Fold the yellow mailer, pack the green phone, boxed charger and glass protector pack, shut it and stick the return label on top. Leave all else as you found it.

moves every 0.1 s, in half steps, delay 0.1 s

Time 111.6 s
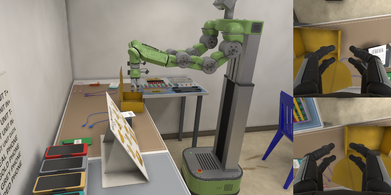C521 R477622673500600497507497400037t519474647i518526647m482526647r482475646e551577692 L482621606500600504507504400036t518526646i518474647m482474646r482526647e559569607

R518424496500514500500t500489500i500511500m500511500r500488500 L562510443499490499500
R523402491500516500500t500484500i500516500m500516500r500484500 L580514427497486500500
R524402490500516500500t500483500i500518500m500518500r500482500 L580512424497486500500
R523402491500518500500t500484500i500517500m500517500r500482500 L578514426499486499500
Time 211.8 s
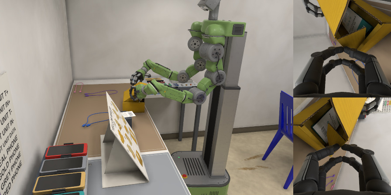C521 R476631668455545423484411457003t519487642i518505639m482505640r482495640e577621696 L479631609448545572519589458000t518509641i518497639m482495640r482506640e582624587

R513526493530472504500t500509498i500492498m500493498r500508498 L513526507470526499500t501497501i500501502m500504500r500495500
R511524494528476505500t500504499i500497500m500498500r500502500 L511524506470522502500t500500502i500496504m500500502r500499502
R509512506520486505500t500499501i500504502m500504502r500496502 L508514491480514503500t500509505i500479509m500486506r500513506
R503500520t500499501i500505502m500505502r500495502 L505502477i500475508m500487504
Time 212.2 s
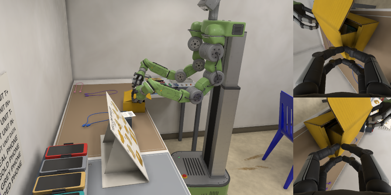C521 R479637668468558425496420440003t518488644i518506642m482506642r482494642e572619697 L482637610462559571509579440000t518510643i518498640m482493642r482507642e577622586

R500494531t500497501i500506502m500506502r500494502 L504494470t500507502i500474507r500511503
R500494525t500493502i500512503m500511503r500489503 L501492476i500493502
R502496513t500494502i500511503m500509503 Li500503499
Ri500509503 Li500507498
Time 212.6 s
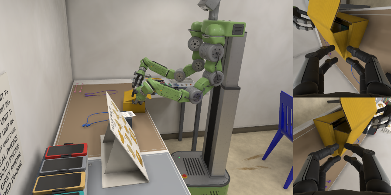C521 R480637672469561427499423437014t518484645i518514645m482513644r482487645e571619698 L482637605463561570507577437030t518519647i518473648m482481646r482519647e576621585

Ri500507502 L503500500
hold
R501498499 L501498499
R501496504t500497500i500506501m500503500r500497500 L501496496t500503500i500499500m500497500r500502500
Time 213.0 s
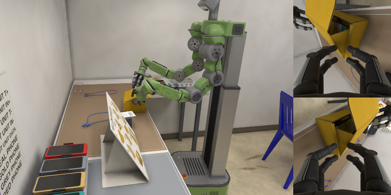C521 R480637673469561427498423437024t518481646i518520647m482519646r482481646e571618698 L482637605463561570507577437024t518519646i518479646m482481646r482520647e575621585

R490486535499500499500t500492500i500513500m500509500r500492500 L507474470500504503500t500508500i500492500m500492500r500508500
R475476571497498494500t500487500i500519499m500514500r500487500 L511452443499508507500t500513500i500486500m500487500r500513500
R444478577494496486500i500511499m500511500 L509452453499516516500t500516500i500484500m500484500r500516500
R417490559490494479500i500502499 L507468482499524521500t500511500i500489500
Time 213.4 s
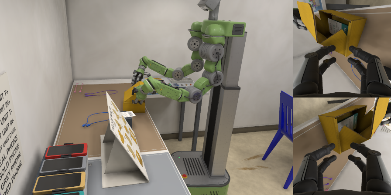C521 R477635680471560426497422438043t518473647i518532647m482526647r482474646e566616702 L483632599463560571504577437038t518527647i518473647m482474647r482526647e574619583

R401510524493492482500i500497500 L504480501500528525500
R399528491498490490500i500496500 L503484506500530528500
R412544461504488501500 L504486507500530528500
R423548441509488508500 L507484507500530528500
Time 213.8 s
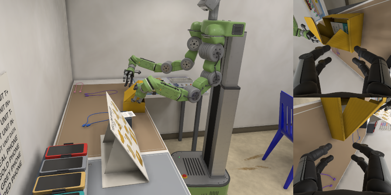C521 R462635687482559421492419442052t518467647i518535646m482533647r482468646e543604710 L484628597466555576483576438059t518538647i518462647m482463646r482537647e571618580

R440552427511490511500 L507484507500528528500
R452550414511494511500 L507484507500528528500
R475546403 L506484508500528528500
R493536398504500504500 L506484508500530528500
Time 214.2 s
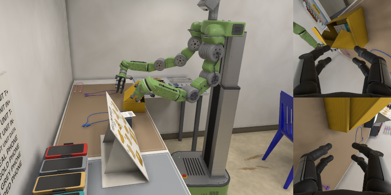C521 R446647673487562423501422437050t518467647i518533646m482533647r482467646e529599706 L485624599473548583453569445060t518538647i518462647m482462646r482538647e568617579

R503522428 L506484508500530528500
L506484508500528528500
R503502497 L504484510499528527500
L504484510499528527500
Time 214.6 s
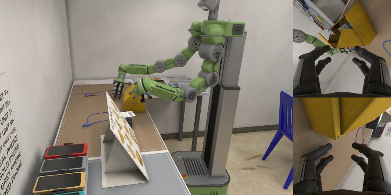C521 R444652659486563424503423436050t518467647i518533646m482533647r482467646e529601699 L486621600481544588432559456060t518538647i518462647m482462646r482538647e565615577

L503482508500528528500
L503484508500528528500
L504484510500530528500
L506482508499530527500
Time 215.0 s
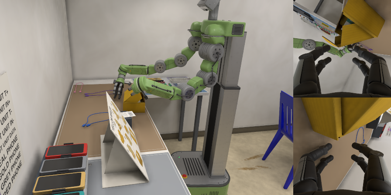C521 R444652659486563424503423436050t518467647i518533646m482533647r482467646e530601699 L486618602490541591415543471060t518538647i518462647m482462646r482538647e560613576

L504482510499528527500
L503484508499526527500
Re497498500 L504490507500518517500e493430501
Le497462500
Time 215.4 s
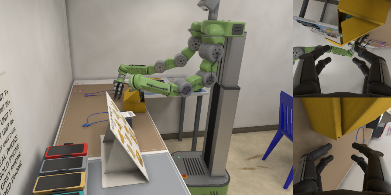C521 R444652659486563424503423436050t518467647i518533646m482533647r482467646e530602699 L487615604502540592403523492060t518538647i518462647m482462646r482538647e556604576

L504498501
L504498499500500500500
hold
hold
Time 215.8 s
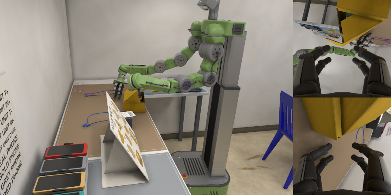C521 R444652659486563424503423436050t518467647i518533646m482533647r482467646e530602699 L487614605504540592402520496060t518538647i518462647m482462646r482538647e556599576

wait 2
R504496501
R506496500 L504498501
R506496500
hold
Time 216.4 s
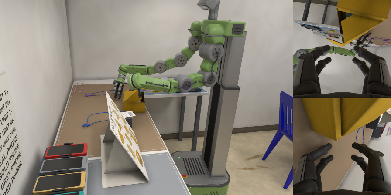C521 R444652659486563424503423436050t518467647i518533646m482533647r482467646e530602699 L488614605504540592402520496060t518538647i518462647m482462646r482538647e556599576

hold
hold
R515504484 L503500540487502502500
R529508470500498500500 L504502576472504503500
R534508469 L505504598463506503500
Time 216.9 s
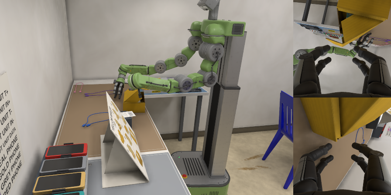C521 R445652658486563424503423436050t518467647i518533646m482533647r482467646e531603698 L488614607505542590402520496060t518538647i518462647m482462646r482538647e557600577

R527502481 L505504600465506502500
L502506603469506500500
R506500497500500500500 L497506603472506500500
L494508598476504496500
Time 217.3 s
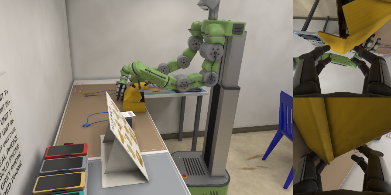C521 R450654653486563424503423436050t518467647i518533646m482533647r482467646e536608696 L489616627508563577402518496060t518538647i518462647m482462646r482538647e556602588

L495514585483502495500
L501518557490500502500
L505522527496500513500
L510522507499500524500
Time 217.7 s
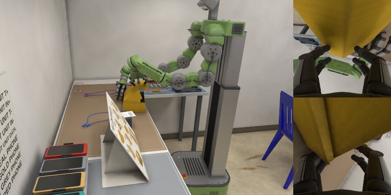C521 R450654653486563424503424436050t518467647i518533646m482533647r482467646e536607696 L487619644511573568402519496060t518538647i518462647m482462646r482538647e553602596

L513524501499500533500
L510524498499500535500i500502500
L507528499499500535500
L499530499499500533500
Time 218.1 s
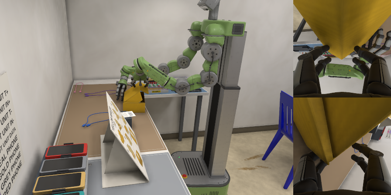C521 R450653653486563424503424436050t518467647i518533646m482533647r482467646e536607696 L489624645496574567400499496062t518538647i518460647m482462646r482538647e560612597

L493528499497500525500i500504500
L483522497499500513500i500506500
L477516497501500501500
L482510499i500508500
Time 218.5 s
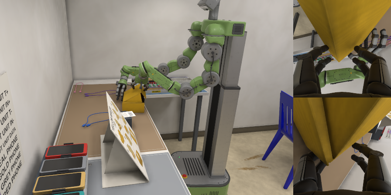C521 R450653653486563424503424436051t518467647i518533646m482533647r482467646e536607696 L487630645484573566402482496064t518538647i518458647m482462646r482538647e566618596

Li500509500e499476499
L499500501500498500500i500510500
Li500510499
Li500510499
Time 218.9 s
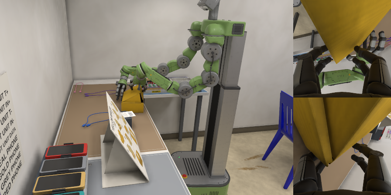C521 R450653653486564424504424436051t518466647i518533646m482533647r482467646e536607696 L485631645485573566402483496063t518538647i518458647m482462646r482538647e565616596

L500500500501500501500i500510499
Rt500501500e500502500 L501506501500502506500i500510500e507496499
L503514500500504508500i500510500
L506520500500504500500i500510500
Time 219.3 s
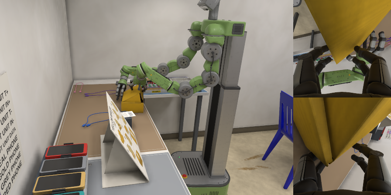C521 R450653653487563424504424436051t518466647i518533646m482533647r482467646e535607696 L485632645484573566402482496061t518538647i518461646m482462646r482538647e565616596

L506522500503502489500
Rt501502500 L506522500503500483500
L506522500500500480500
L506524500500500475500
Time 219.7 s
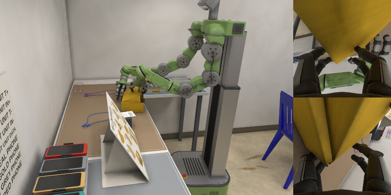C521 R450653653487563424504424436051t518467647i518533646m482533647r482467646e535607696 L486635645488573567401487498061t518538646i518462647m482462646r482538647e565616596

L503524500501500467500t501499500
L500520500502500466500
Rt500501500 L500516500501500470500
L500508500501500482500t501499501i500501500
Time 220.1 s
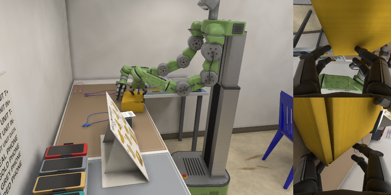C521 R450653653487563424504424436050t519468647i518533646m482533647r482467646e536607696 L486640645502574567400505498056t518538646i518467647m482462646r482538647e560613596

Li500494500
Rt499500500 Li500493500
L506504500
Li500497500
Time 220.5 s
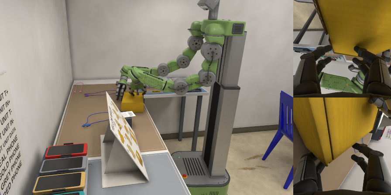C521 R450653653486563424503424436050t519468647i518533646m482533647r482467646e536608696 L486640645508574567401513498056t518537647i518465646m482462646r482538647e557611596

R499498504500502500500t500499500 L504500496t501500500
R482490536500504500500 L504472482500502497500
R465478570500506500500 L504444459
R470466594500506500500 L504436431
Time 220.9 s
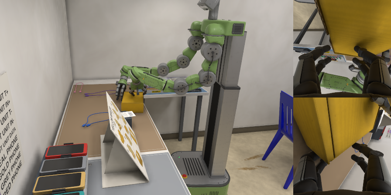C521 R449653656486563424503424436050t518467647i518533646m482533647r482467646e535607697 L487639644509574567401513498059t519538647i518462646m482462646r482538647e557610596

R488466601t500503500i500497500m500497500r500502500 L505456407
R507460599499504499500t500508500i500492500m500492500r500508500 L505468395496498499500
R522456592497504497500t500506500i500495500m500495500r500505500 L503478391490494499500t499500499
R547450572494508494500t500507499i500489498m500489498r500511498 L503488391482488496500
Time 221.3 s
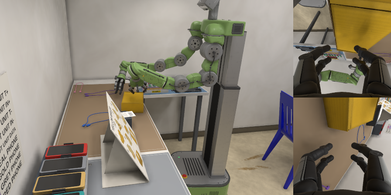C521 R445646676484563424500423436044t518470647i518530646m482530647r482470646e531600706 L487629627508574567401513497059t519538647i518462646m482462646r482538647e556603590

R570446552490512490500t500502500i500498500m500498500r500501500 L503496391476482496500
R584444523487518490500t500505500i500496500m500496500r500504500 L503500391472480495500
R582444499486522492500t500502500i500498500m500498500 L503502391472478495500
R569456458486528497500t500512496i500483495m500482494r500518495 L505504390469478495500
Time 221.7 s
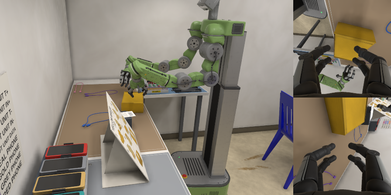C521 R457636687479559422491420441032t518476646i518524646m482524646r482476646e543605710 L486628605503583556402515484059t518538646i518462646m482462646r482538647e557598585

R550464423487530502500t500501500i500499500m500499500r500500501 L507504390469478495500
R537472399489532506500t500504499i500496499m500495499r500505499 L510504390470478496500
R531474394490534507500t500495502i500507503m500507503r500494503 L514504391470478496500
R531478394489534509500i500504502 L520506394469478495500
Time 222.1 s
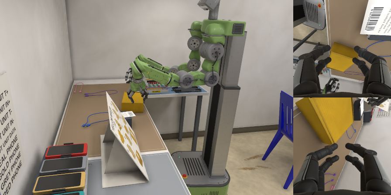C521 R467628675462553425479416451020t518482645i518517645m482517645r482483645e563615701 L487630582499592538407513467059t518538646i518462646m482462646r482538647e558594580

R531476394490534510500 L524504395469478495500
R530476395490534510500r500498500 L529504396470480496500
R531476396490534510500 L529504396470480496500
R531478396490534510500 L529504396469478495500
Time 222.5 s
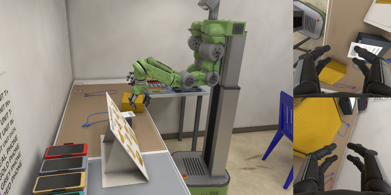C521 R472623653441547434473412461026t518479646i518521647m482520646r482480647e581621692 L491631560498598519413508451059t518538646i518462646m482462646r482538647e560594577

R529478402490532510500 L527502404472478495500
R519484438493520507500 L519502438480486497500
R510492476
L501498499
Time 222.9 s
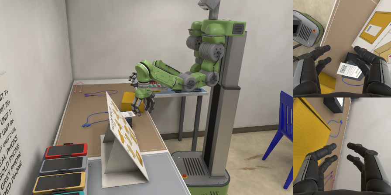C521 R476619635426539445472408472026t518479646i518521647m482520646r482479646e591622691 L496632541500600502421501439059t518538646i518462646m482462646r482538647e560597573

hold
hold
hold
B498503505
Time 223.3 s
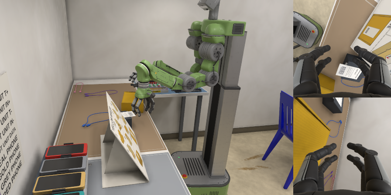C521 R476618635426539445472408473026t518479646i518521647m482520646r482479646e592622691 L496632541500600500421500439059t518538646i518462646m482462646r482538647e560598573

B493513519
R503500500500502500500 B487524537
B483532550
B482532550
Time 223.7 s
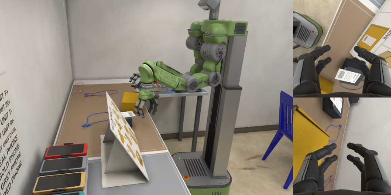C521 R479619625429539442473408472026t518479646i518521647m482520646r482479646e592622685 L503632532500600499424499435059t518538646i518462646m482462646r482538647e566598566

L506500494 B486526538
B493513519
hold
hold
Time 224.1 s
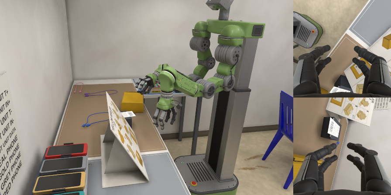C521 R490618596435539435477408468026t518479646i518521647m482520646r482479646e594622672 L525633506499600501432500427059t518538646i518462646m482462646r482538647e581598551

hold
R503498494
hold
hold
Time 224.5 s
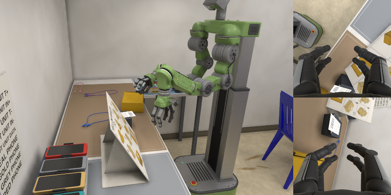C521 R487619601435539435476408469026t518479646i518521647m482520646r482479646e593622672 L521632511500600499431500427059t518538646i518462646m482462646r482538647e581598552

hold
hold
hold
hold
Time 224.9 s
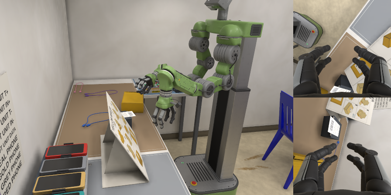C521 R489619598435539435476408469026t518479646i518521647m482520646r482479646e593622672 L523632509500600500432500427059t518538646i518462646m482462646r482538647e581598551

R507524473497512503500
R514550446493524504500
R518566431492530506500
R516564432490530507500
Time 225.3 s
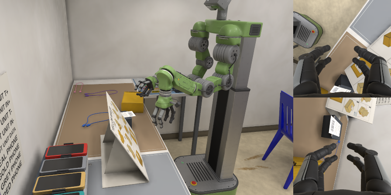C521 R489624594429537440475407472026t518479646i518521647m482521646r482479646e595624673 L523632509500600500432500427059t518538646i518462646m482462646r482538647e581598552

R516564432492530509500
R516564432492530509500
R515562431490530507500
R515558436492528506500
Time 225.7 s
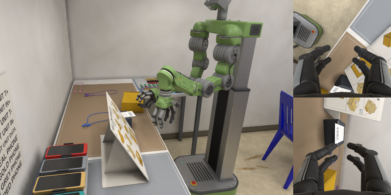C521 R491637580416530454475405483026t518479646i518521647m482521646r482479646e592627668 L523632509500600500432500427059t518538646i518462646m482462646r482538647e581598552

R512534459493518504500
R507512484
hold
R500498506500500500500
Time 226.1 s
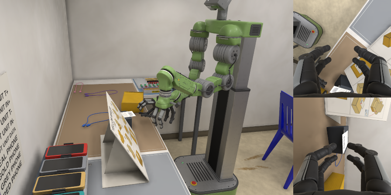C521 R493645571410526465476403491026t518479646i518521647m482521646r482479646e588629660 L523632509500600500432500427059t518538646i518462646m482462646r482538647e581598552

hold
R497500500t500502500i500498500m500498500r500502500
R473506488497500506500t500504499i500493498m500493498r500507498
R449510478496500510500t500501500i500499500m500499500r500502500
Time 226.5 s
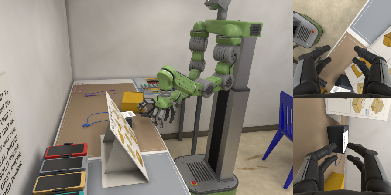C521 R492645571410526465476403491026t518479646i518521647m482520646r482479646e588629660 L523632509500600500432500427059t518538646i518462646m482462646r482538647e581598552

R446510478496500510500t500505499i500492498m500493498r500507498
R459504485t500500501i500502501m500502501r500498501
R479500493
hold
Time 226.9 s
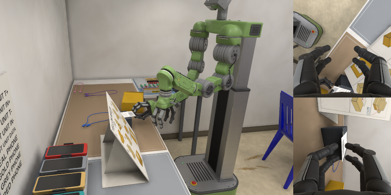C521 R483647567409520465482402493016t518483646i518515646m482515645r482485645e583628653 L522632509500600500432500427059t518538646i518462646m482462646r482538647e581598552

Rt500499500
Rt500503500i500497500m500498500r500502500
Rt500505500i500495500m500496500r500505500
R499500501t500505500i500495500m500496500
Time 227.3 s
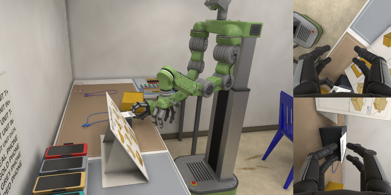C521 R482647567409520464482402493020t518482647i518518647m482518646r482482646e582628653 L523632509500600500432500427059t518538646i518462646m482462646r482538647e581598552

Rt500505500i500495500m500496500r500505500
Rt500505500i500495500m500496500r500505500
Rt500505500i500495500m500495500r500505500
Rt500505500i500495500m500495500r500505500
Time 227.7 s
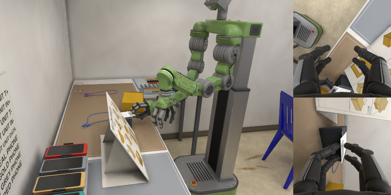C521 R481647566409520464482402493009t518488647i518513647m482514646r482487646e582628653 L523632509500600500432500427059t518538646i518462646m482462646r482538647e581598552

Rt500505500i500495500m500495500r500505500
Rt500504500i500495500m500495500r500505500
Ri500499500m500495500
Rt500510495i500485493m500487494r500512494
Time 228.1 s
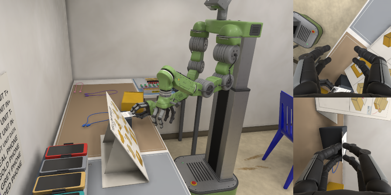C521 R481647567409520464482402493000t518493647i518508648m482508647r482493647e582628653 L523632509500600500432500427059t518538646i518462646m482462646r482538647e581598552

R499498501t500519489i500473484m500475485r500525485
Rt500525483i500464475m500466476r500533476
R499500501m500467477r500531478
Rt500523485m500468478
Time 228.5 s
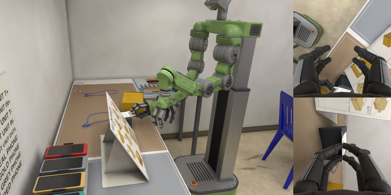C521 R481647566409520464482402493000t518495646i518506646m482506646r482496646e582628652 L523632509500600500432500427059t518538646i518462646m482462646r482538647e581598552

Ri500466477
hold
hold
R506498503
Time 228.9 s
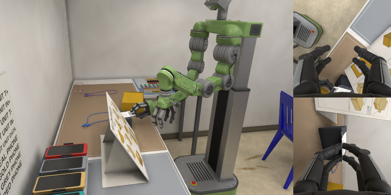C521 R481647566409519464482402493000t518496646i518506646m482506646r482496645e582628652 L523632509500600500432500427059t518538646i518462646m482462646r482538647e581598552

R511494506
R521490510501500496500
R531486514503498494500
R534482514503498491500
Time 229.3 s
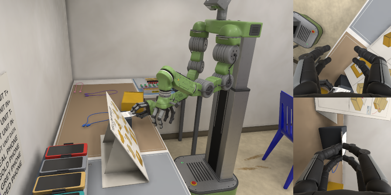C521 R482646567409521465481402492000t518496645i518506646m482506646r482496645e583628653 L522633509500600500432500427059t518538646i518462646m482462646r482538647e581598552

R533480515504500490500
R534478517506502486500
R537474517507502482500
R540464517510500476500
